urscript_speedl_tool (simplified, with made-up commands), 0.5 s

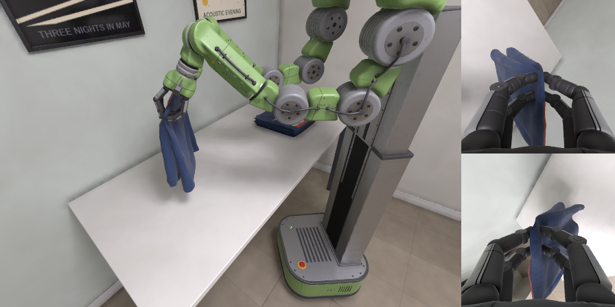R -233 269 849, -57 82 -1, 82 57 2, 2, tips 17 -11 145, 18 8 143, -18 8 144, -18 -11 145. L -229 270 637, -57 82 0, -82 -57 -2, 2, tips 19 11 145, 18 -7 143, -18 -7 143, -18 11 145. Base. Camera 694, -5 57 82, 100 8 0

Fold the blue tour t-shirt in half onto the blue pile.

right: speedl(in_tool([0.007, 0.001, -0.002, 0.00, 0.00, 0.00]), a=5)
right: rq_move(255)
right: set_thumb([0.000, 0.000, 0.000])
right: set_index([0.000, 0.000, 0.000])
right: set_middle([0.000, 0.000, 0.000])
right: set_ring([0.000, 0.000, 0.000])
left: speedl(in_tool([-0.007, -0.001, -0.004, 0.00, 0.00, 0.00]), a=5)
left: rq_move(255)
left: set_thumb([0.000, 0.000, 0.000])
left: set_index([0.000, 0.000, 0.000])
left: set_middle([0.000, 0.000, 0.000])
left: set_ring([0.000, 0.000, 0.000])
set_base([-0.113, -0.144, -0.428])
